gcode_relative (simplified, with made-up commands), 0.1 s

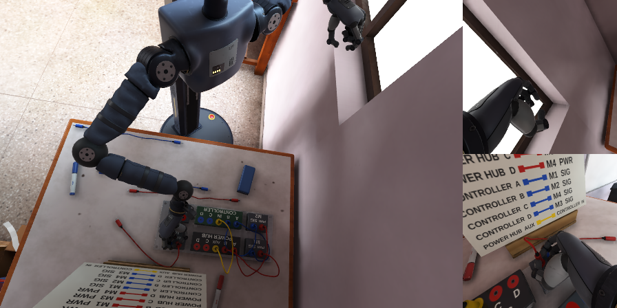R 520 -479 54, 67 -6 -74, -9 -100 0, 2, tips 20 34 106, 18 58 108, 7 45 62, -11 43 56, -22 42 51. L 385 213 537, 50 0 -87, -87 0 -50, 12, tips 17 -28 106, 17 -66 108, 6 -43 74, -10 -40 66, -21 -39 60. Base. Camera 552 -450 1044, -19 34 -92, 62 77 16

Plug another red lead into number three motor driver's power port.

T1 G91 G1 X0.3 Y-1.2 Z-0.7 A0.0 B0.0 C0.0 S0.0
T2 G91 G1 X0.0 Y0.0 Z0.0 A0.0 B0.0 C0.0 S12.2
